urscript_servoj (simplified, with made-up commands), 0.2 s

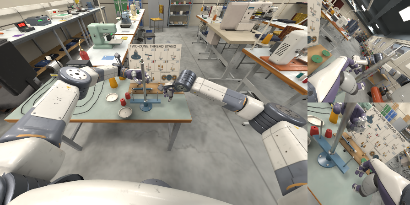R joints 73 26 -77 99 -131 71 -133, 586 -8 101, 0 0 -100, 90 43 0, 28, tips 15 25 124, 24 69 126, 6 68 125, -10 40 66, -21 39 60. L joints 87 24 -126 36 23 101 155, 582 138 211, -83 -56 -4, -56 83 0, 30, tips 15 -24 124, 22 -69 126, 6 -69 125, -10 -39 64, -22 -40 57. Torso joints 606. Camera 128 12 556, 66 10 -74, 15 -99 0
right: servoj([1.2719, 0.4596, -1.3391, 1.7281, -2.2851, 1.2448, -2.3219])
right: rq_move(180)
right: set_thumb([0.015, 0.025, 0.124])
right: set_index([0.024, 0.069, 0.126])
right: set_middle([0.006, 0.068, 0.125])
right: set_ring([-0.010, 0.040, 0.066])
right: set_little([-0.021, 0.039, 0.060])
left: servoj([1.5214, 0.4207, -2.1933, 0.6248, 0.4012, 1.7610, 2.7063])
left: rq_move(175)
left: set_thumb([0.015, -0.024, 0.124])
left: set_index([0.022, -0.069, 0.126])
left: set_middle([0.006, -0.069, 0.125])
left: set_ring([-0.010, -0.039, 0.064])
left: set_little([-0.022, -0.040, 0.057])
set_torso([0.606])

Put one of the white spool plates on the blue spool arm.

right: servoj([1.2722, 0.4587, -1.3393, 1.7282, -2.2855, 1.2456, -2.3213])
right: rq_move(181)
right: set_ring([-0.010, 0.040, 0.065])
right: set_little([-0.021, 0.039, 0.059])
left: servoj([1.5329, 0.4581, -2.1892, 0.6813, 0.4095, 1.7080, 2.6951])
left: rq_move(176)
left: set_index([0.023, -0.069, 0.125])
left: set_ring([-0.010, -0.039, 0.066])
left: set_little([-0.022, -0.040, 0.059])
